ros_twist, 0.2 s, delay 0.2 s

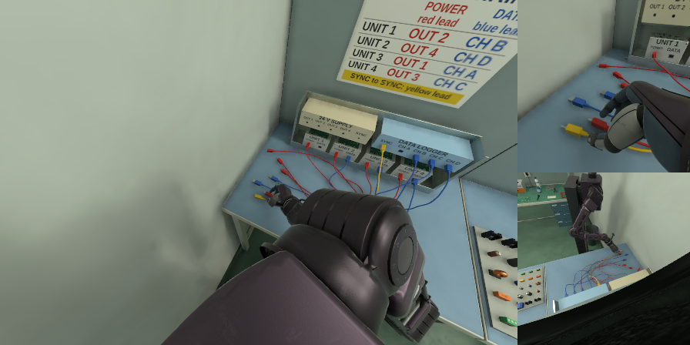R 296 -309 912, 56 25 -79, 41 -91 1, 15, tips 13 20 104, 13 59 105, 5 36 62, -8 34 55, -18 33 50. Base. Head -45 55. Camera 100 -53 1525, 41 -40 -82, -71 -71 0

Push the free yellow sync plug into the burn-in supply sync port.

twist: {linear: {x: 0.002, y: -0.001, z: -0.005}, angular: {x: 0.00, y: 0.00, z: 0.00}}
gripper: {position: 0.015}
thumb: {thumb_x: 0.000, thumb_y: 0.000, thumb_z: 0.000}
index: {index_x: 0.000, index_y: 0.000, index_z: 0.000}
middle: {middle_x: 0.000, middle_y: 0.000, middle_z: 0.000}
ring: {ring_x: 0.000, ring_y: 0.000, ring_z: 0.000}
little: {little_x: 0.000, little_y: 0.000, little_z: 0.000}
cmd_vel: {linear: {x: 0.000, y: 0.000}, angular: {z: 0.00}}
head: {pan: 0.00, tilt: 0.00}
